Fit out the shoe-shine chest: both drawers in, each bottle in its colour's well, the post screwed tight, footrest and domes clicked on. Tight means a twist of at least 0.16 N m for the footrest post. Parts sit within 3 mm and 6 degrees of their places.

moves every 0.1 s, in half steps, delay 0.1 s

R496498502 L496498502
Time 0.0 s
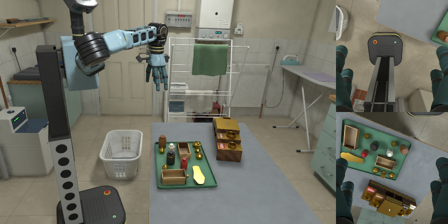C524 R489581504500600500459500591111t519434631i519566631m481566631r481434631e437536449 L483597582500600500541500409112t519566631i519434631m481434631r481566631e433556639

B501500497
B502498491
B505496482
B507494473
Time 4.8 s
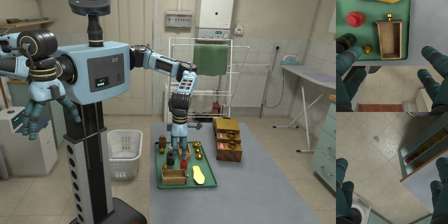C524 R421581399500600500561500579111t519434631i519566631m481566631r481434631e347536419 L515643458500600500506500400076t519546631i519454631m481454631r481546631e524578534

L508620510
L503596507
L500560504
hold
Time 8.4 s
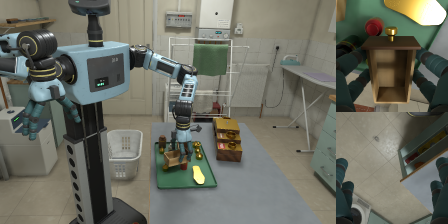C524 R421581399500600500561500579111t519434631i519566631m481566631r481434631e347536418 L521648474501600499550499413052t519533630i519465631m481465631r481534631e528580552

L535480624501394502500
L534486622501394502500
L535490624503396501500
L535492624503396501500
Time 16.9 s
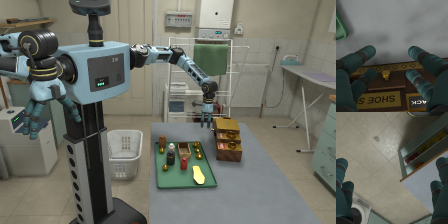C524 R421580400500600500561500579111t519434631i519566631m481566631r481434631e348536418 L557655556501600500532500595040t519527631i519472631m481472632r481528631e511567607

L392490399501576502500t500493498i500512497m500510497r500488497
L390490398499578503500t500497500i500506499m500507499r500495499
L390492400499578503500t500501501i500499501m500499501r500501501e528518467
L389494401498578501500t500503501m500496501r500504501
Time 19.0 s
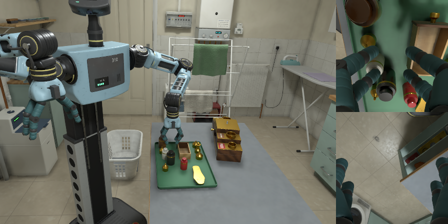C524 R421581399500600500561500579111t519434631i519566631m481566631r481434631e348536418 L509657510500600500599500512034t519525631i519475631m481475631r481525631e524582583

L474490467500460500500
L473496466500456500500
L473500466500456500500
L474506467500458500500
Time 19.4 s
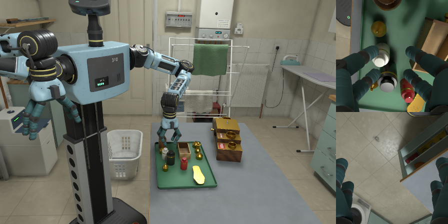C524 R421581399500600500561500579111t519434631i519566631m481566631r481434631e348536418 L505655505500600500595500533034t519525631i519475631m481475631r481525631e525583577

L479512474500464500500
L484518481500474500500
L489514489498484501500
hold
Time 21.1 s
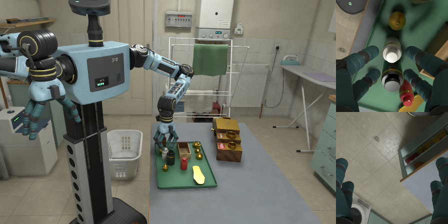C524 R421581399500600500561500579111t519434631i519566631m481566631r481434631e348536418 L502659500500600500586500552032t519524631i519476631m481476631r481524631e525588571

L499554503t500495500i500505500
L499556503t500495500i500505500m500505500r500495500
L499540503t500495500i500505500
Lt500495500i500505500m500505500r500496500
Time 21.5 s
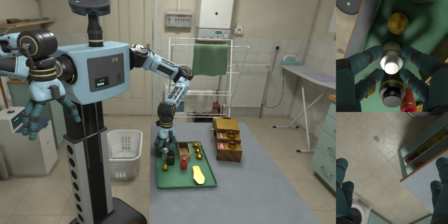C524 R421581399500600500561500579111t519434631i519566631m481566631r481434631e348536418 L502666500500600500586500552021t519518631i519481631m481481631r481519631e524590571

Lt500495500i500505500m500505500r500496500
Lt500495500i500505500r500496500
Lt500501500i500503500m500499500r500496500
L499498503t500498499i500503499m500503499r500498499
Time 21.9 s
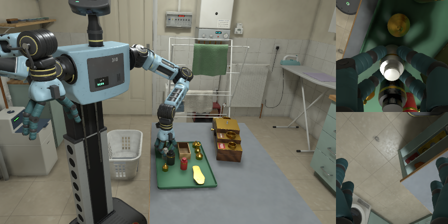C524 R421581399500600500561500579111t519434631i519566631m481566631r481434631e348536418 L502668500500600500586500552012t519513631i519486632m481485631r481515631e523591570

L499486503t500494498i500509496m500509497r500492497
L498476501t500490496i500515493m500516494r500487494
L495480498t500489496i500516493m500517493r500485494
L490492497t500491496i500513494r500485494
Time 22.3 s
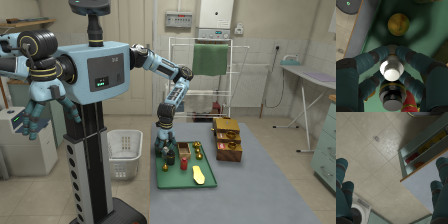C524 R421581399500600500561500579111t519434631i519566631m481566631r481434631e348536418 L502665500500600499586500552005t519511630i519490630m481487631r481513630e524591571

L490504497i500513494m500515493
L494512500
L496514502
L499514503
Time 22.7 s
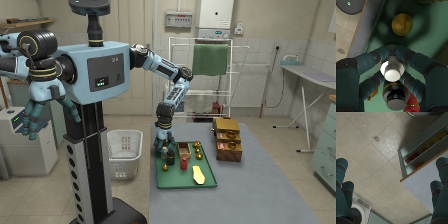C524 R421581399500600500561500579111t519434631i519566631m481566631r481434631e348536418 L501667499500600500586500552002t520509629i519491630m481487630r481514631e523592570

hold
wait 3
Li500511495m500514494r500486494
Lt499504501i500501499m500503498r500496498
Lt499522503i500480503m500483502r500517502
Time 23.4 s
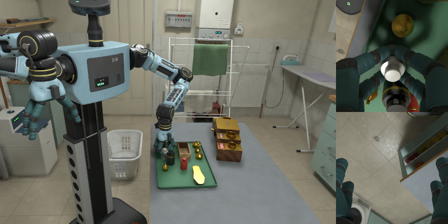C524 R421581399500600500561500579111t519434631i519566631m481566631r481434631e348536418 L501668499500600500586500552002t520509629i519491629m481487630r481514631e523592570

Lt499535502i500465502m500468501r500530501
Lt499531500i500464500m500467500r500531500
Lt500517499i500478499m500479499r500520499
Lm500491499r500509499
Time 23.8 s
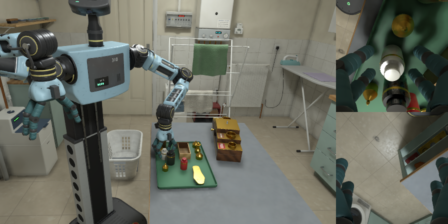C524 R421581399500600500561500579111t519434631i519566631m481566631r481434631e348536418 L501668499500600500586500552068t519543632i519459632m481459632r481541632e523592570

hold
L499496503i500499500
L499476503e507486497
L502452504
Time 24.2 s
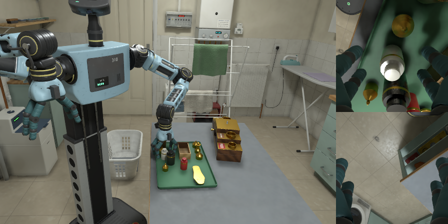C524 R421581399500600500561500579111t519434631i519566631m481566631r481434631e348536418 L501667499500600500586500552076t519546631i519454631m481454631r481546631e523592570

L515432511500508500500
L531424522500518500500
L551440535502530499500
L568460546502538499500
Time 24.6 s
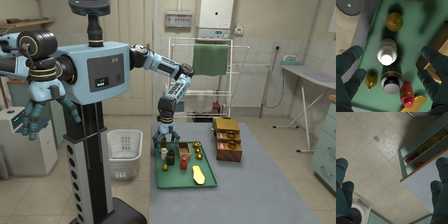C524 R421581399500600500561500579111t519434631i519566631m481566631r481434631e348536418 L504658501500600499588500547076t519546631i519454631m481454631r481546631e525587572

L577484553500542500500
L583498555500546500500
L583512555500546500500
L579522550500544500500
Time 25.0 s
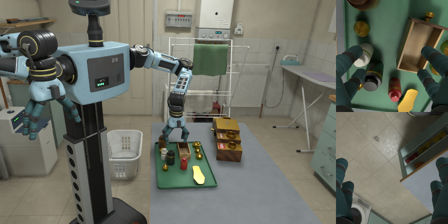C524 R421580399500600500561500579111t519434631i519566631m481566631r481434631e348536418 L517655510500600500597500522076t519546631i519454631m481454631r481546631e524580584

L561532540499534498500
L542536528501524497500
L523530519
hold
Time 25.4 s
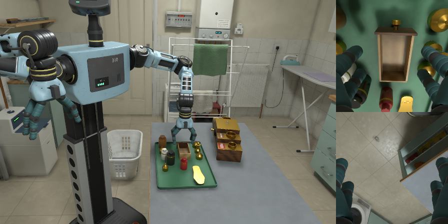C524 R421580399500600500561500579111t519434631i519566631m481566631r481434631e348536418 L525660515500600500600500507076t519546631i519454631m481454631r481546631e523579587

L502506506500502500500
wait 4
L498500501
hold
L497500499
hold
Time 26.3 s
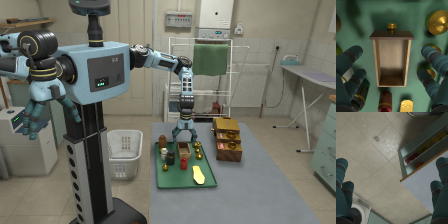C524 R421581399500600500561500579111t519434631i519566631m481566631r481434631e348536418 L526661515500600500600500506076t519546631i519454631m481454631r481546631e523580587

hold
hold
L499518503t500496500i500505500m500505500r500496500
L499536503
L499550503t500496500m500505500r500496500
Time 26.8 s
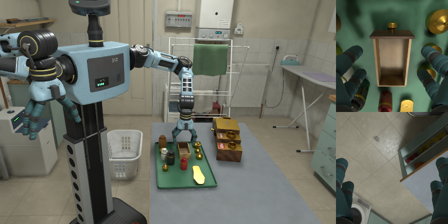C524 R421580399500600500561500579111t519434631i519566631m481566631r481434631e348536418 L526662515500600500600500506075t519545631i519455631m481455631r481546631e523580587

L499550503t500495500i500505500m500505500r500496500
L498536501i500505500m500505500r500495500
Lt500495500i500505500m500505500
Lt500495500i500505500m500505500r500495500
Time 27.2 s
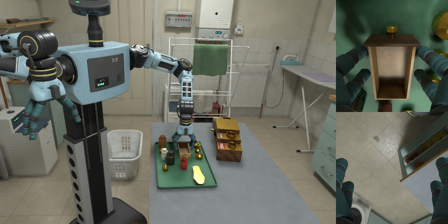C524 R421581399500600500561500579111t519434631i519566631m481566631r481434631e348536418 L526670515500600500600500506061t519539631i519461631m481462631r481540631e523583585

Lt500495500i500505500m500505500r500495500
Lt500495500i500505500m500505500r500495500
Lt500501500i500500499m500500499r500499500
Lt500494499i500510499m500510499r500491499
L501496502t500487497i500520496m500520496r500481496
L502472504500498500500t500482496i500527494m500527494r500474494e503482507
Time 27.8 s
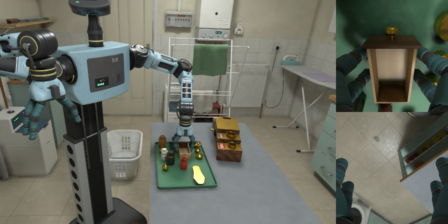C524 R421581399500600500561500579111t519434631i519566631m481566631r481434631e348536418 L526670515500600500600500506054t519535631i519465631m481465631r481535631e523583585

L505442507500492500500
L516412519500472500500
L532396532500448500500
L547406548500424500500
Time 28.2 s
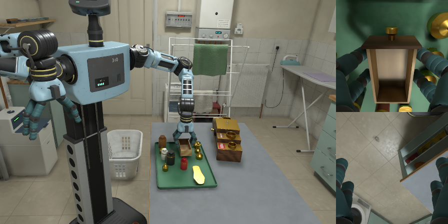C524 R421581399500600500561500579111t519434631i519566631m481566631r481434631e348536418 L528661516500600500599500514052t519534631i519465631m481466631r481534631e522578589

L557428557500410500500
L563452561500400500500
L569472563500398500500
L569488563500396500500
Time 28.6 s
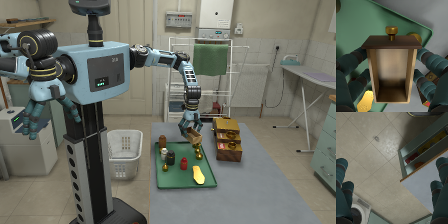C524 R421580399500600500561500579111t519434631i519566631m481566631r481434631e348536418 L536650525500600500581500558052t519534631i519465631m481466631r481534631e519572597

L567502564500396500500
L564524563500398500500
L560544558500406500500
L546560544500428500500
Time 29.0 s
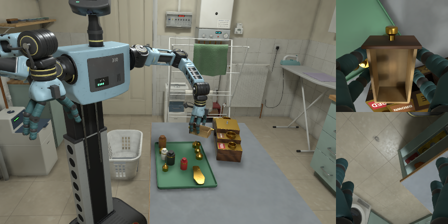C524 R421580399500600500561500579111t519434631i519566631m481566631r481434631e348536418 L547651534500600500537501593052t519534631i519465631m481466631r481534631e517571600

L529564529500454500500
L513548516501476497500
L505528507501490497500
hold
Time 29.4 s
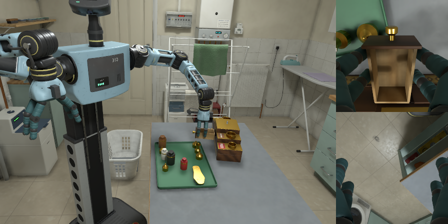C524 R421580399500600500561500579111t519434631i519566631m481566631r481434631e348536418 L552660539499600500512500599052t519534631i519465631m481466631r481534631e517573599

L499502503
hold
hold
hold
hold
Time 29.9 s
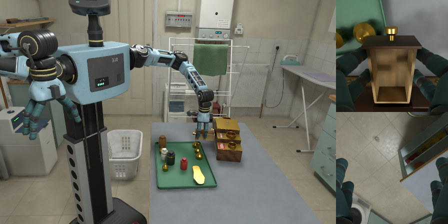C524 R421580399500600500561500579111t519434631i519566631m481566631r481434631e348536418 L552661539500600500511500599052t519534631i519465631m481466631r481534631e517574599

L502498499
L504496500500502500500
L510496498
L516498498
L523498497e511498485
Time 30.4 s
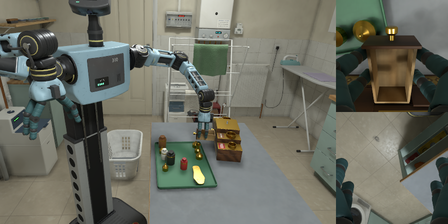C524 R421580399500600500561500579111t519434631i519566631m481566631r481434631e348536418 L554661539500600500512500599052t519534631i519465631m481466631r481534631e518574598

L527498498
L532498498
L534498499
L533498497
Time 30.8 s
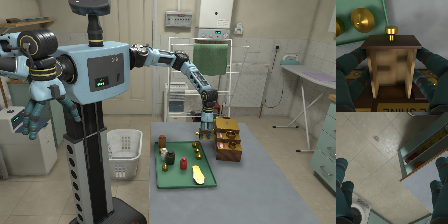C524 R421580399500600500561500579111t519434631i519566631m481566631r481434631e348536418 L558661538500600500512500599052t519534631i519465631m481466631r481534631e519574596

L531498496
L523498497
hold
hold
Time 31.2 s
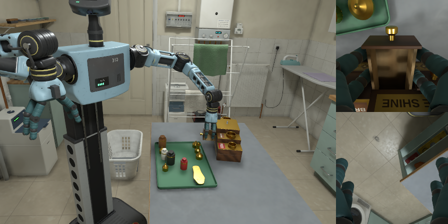C524 R421580399500600500561500579111t519434631i519566631m481566631r481434631e348536418 L563661538500600500512500599052t519534631i519465631m481466631r481534631e521575593

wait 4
Lt500492499i500514498m500514498r500487498
Lt500499500i500499500m500499500r500499500
Lt500502500i500498500m500498500r500502500
Lt500504500i500496500m500496500r500504500
Lt500511500i500491500m500491500r500510500
Lt500511500i500490500m500490500r500511500
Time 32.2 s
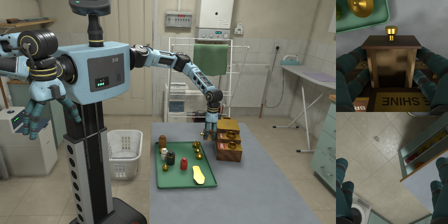C524 R421580399500600500561500579111t519434631i519566631m481566631r481434631e348536418 L563661538500600500512500599058t519536631i519463631m481463631r481537631e521575593

Lt500507500i500493500m500493500r500507500
Li500497500
hold
hold
L496484502
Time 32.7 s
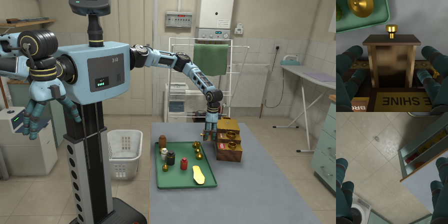C524 R421580399500600500561500579111t519434631i519566631m481566631r481434631e348536418 L563661538500600500512500599076t519546631i519454631m481454631r481546631e521575593

L493458503500498500500
L472442500
L438444495
L408464481
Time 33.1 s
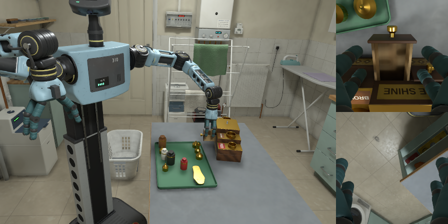C524 R421580399500600500561500579111t519434631i519566631m481566631r481434631e348536418 L560654537500600500511500599076t519546631i519454631m481454631r481546631e519572597

L393488464
L406514458
L439538466
L477544479
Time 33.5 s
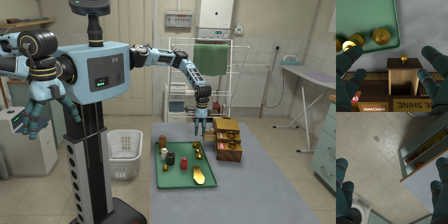C524 R421580399500600500561500579111t519434631i519566631m481566631r481434631e348536418 L546653533501600500511499599076t519546631i519454631m481454631r481546631e518572599

L507532491
L531518496
L556506495
L572500492
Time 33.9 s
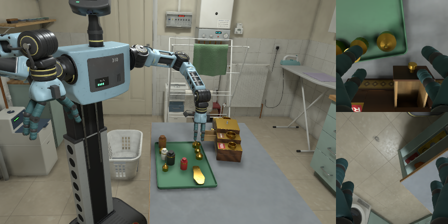C524 R421580399500600500561500579111t519434631i519566631m481566631r481434631e348536418 L549659530500600500511500599076t519546631i519454631m481454631r481546631e520575595

L581498491
L574498492
L558498494
L540498497
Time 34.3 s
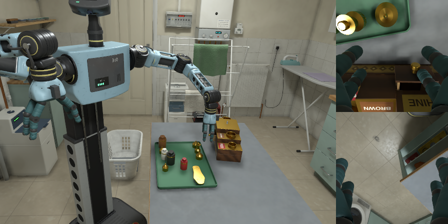C524 R421581399500600500561500579111t519434631i519566631m481566631r481434631e348536418 L561659529499600500511500599076t519546631i519454631m481454631r481546631e522577589

hold
hold
hold
hold
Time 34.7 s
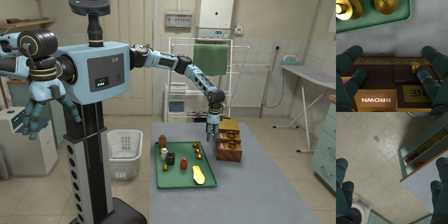C524 R421580399500600500561500579111t519434631i519566631m481566631r481434631e348536418 L563658529500600500511500599076t519546631i519454631m481454631r481546631e523577588

hold
L493498503t500494500i500505500m500505500r500494500
L484494502t500487500i500512500m500511500r500488500
L475488493500508500500t500488500m500512500
L469482478500516500500t500488500i500511500m500511500r500488500
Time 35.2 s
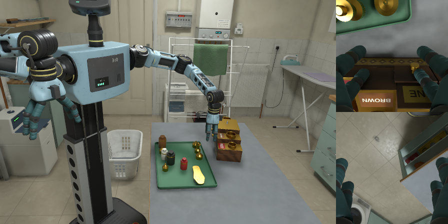C524 R421580399500600500561500579111t519434631i519566631m481566631r481434631e348536418 L562658529500600500511500599061t519537631i519461631m481461631r481539631e523577589

L461480457500528500500t500490500i500512500m500512500r500488500
L450480440500540500500t500495500i500506500m500505500r500495500
L443484428500546500500t500496500i500505500m500505500r500495500e514500466
L439488423500550500500i500504499m500504499r500496499
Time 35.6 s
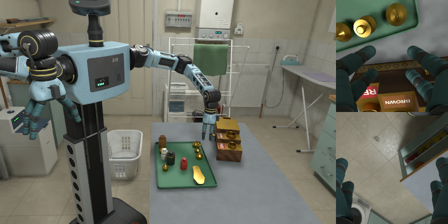C524 R421580399500600500561500579111t519434631i519566631m481566631r481434631e348536418 L556655522500600500526500596040t519527631i519471631m481471631r481528631e523577588

L438490422500550500500t500492498i500512497m500512497r500488497
L437492424498552501500t500497499i500505499m500505499r500495499
L437492424498552501500t500501501i500499501m500499501r500501501
L436492422500552500500m500496501
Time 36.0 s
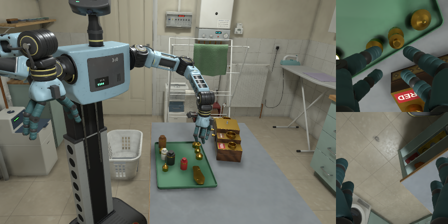C524 R421581399500600500561500579111t519434631i519566631m481566631r481434631e348536418 L546654508500600500555500584029t519523630i519478630m481478630r481522630e526578579

L438494422500552500500t500502501i500497501
L438496422500552500500
L438498422500552500500r500501500
L438502422498552501500
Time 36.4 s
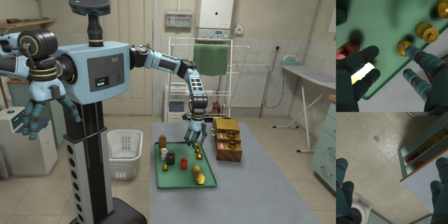C524 R421581399500600500561500579111t519434631i519566631m481566631r481434631e347536418 L536653495500600500576499565033t519525631i519475631m481475631r481525631e528580569

L439506423498550501500
L440514427498548501500
L450522440500540500500
L463528457500530500500e496510448
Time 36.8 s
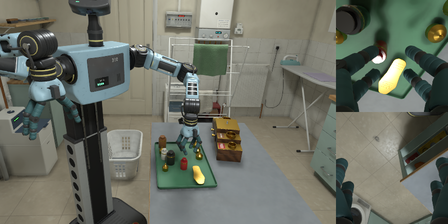C524 R421581399500600500561500579111t519434631i519566631m481566631r481434631e347536418 L527655483500600500591500543033t519525631i519475631m481475631r481525631e528583558

L479522476
hold
hold
hold
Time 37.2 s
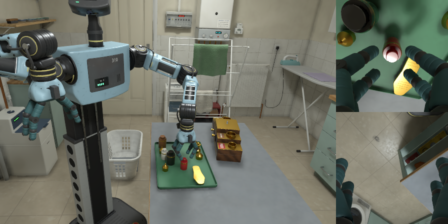C524 R421581399500600500561500579111t519434631i519566631m481566631r481434631e347536418 L524658480500600500593500536033t519525631i519475631m481475631r481525631e527584554

L499500503
hold
hold
hold
L500498504
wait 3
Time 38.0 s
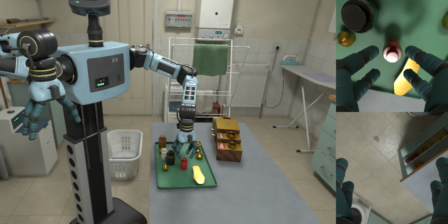C524 R421581399500600500561500579111t519434631i519566631m481566631r481434631e347536418 L524658480500600500593500536033t519525631i519475631m481475631r481525631e527584554

L502512504t500494500i500505500m500505500r500494500
L502524504
L502538504t500494500i500505500r500494500
L499544503t500494500i500505500m500504500r500494500
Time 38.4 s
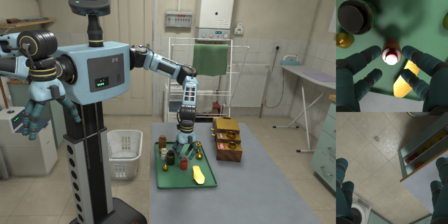C524 R421581399500600500561500579111t519434631i519566631m481566631r481434631e347536418 L525661480500600500593500536023t519519631i519480631m481479631r481520631e527585554

L499544503t500494500i500505500m500504500r500494500
L499538503t500494500i500505500m500504500r500494500
L499524503t500494500i500505500m500504500r500494500
Lt500494500i500501500m500504500r500497500
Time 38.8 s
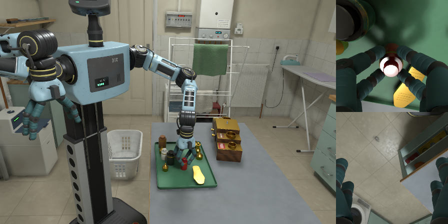C524 R421581399500600500561500579111t519434631i519566631m481566631r481434631e347536418 L525667480500600500593500536011t519512632i519484631m481483631r481513631e526588553

L499506503t500494499m500499500r500500499
L499500503i500502499m500501500r500498499
L502478504500502500500t499495497i500508497m500507498r500492497
L509452505t499492496i500515495m500514496r500486495
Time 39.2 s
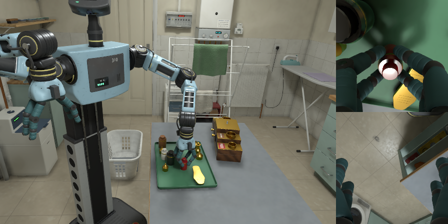C524 R421581399500600500561500579111t519434631i519566631m481566631r481434631e348536418 L525667480500600500593500536008t519509631i519484631m481483631r481512631e526588553

L532426515500508500500t499491496i500516494m500515495r500485494
L560412525500514500500m500514494
L587416538500520500500t500490495i500516493m500515493r500485493
L605426546500526500500i500517493
